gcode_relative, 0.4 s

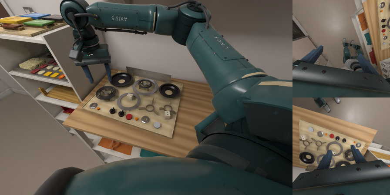R 497 -103 298, 0 0 -100, 38 93 0, 59. L 328 296 493, 0 0 -100, 0 -100 0, 110. Base. Head -34 46. Camera 96 -46 564, 58 -39 -72, -56 -83 0

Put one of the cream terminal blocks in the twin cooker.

T1 G91 G1 X38.8 Y-61.0 Z-63.5 A-0.1 B-0.2 C-12.3 S45.5
